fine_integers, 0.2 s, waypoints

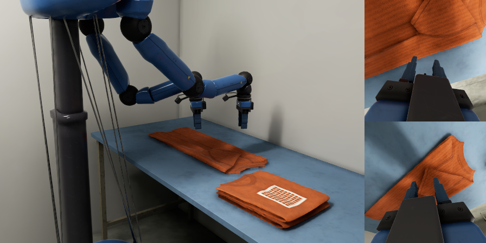R 665 -196 953, -2 -5 -100, -50 -86 5, 44. L 473 -85 954, 4 -9 -99, -50 -86 6, 43. Base. Camera -573 -1451 1435, 55 79 -26, 82 -57 1
66468,-19578,95286,29851,-8033,-135,4358,47283,-8533,95384,29572,-7940,1019,4309,0,0,0

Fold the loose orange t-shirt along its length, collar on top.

66457,-19574,95311,29851,-8031,-135,4358,47274,-8525,95379,29572,-7940,1020,4308,55,440,175
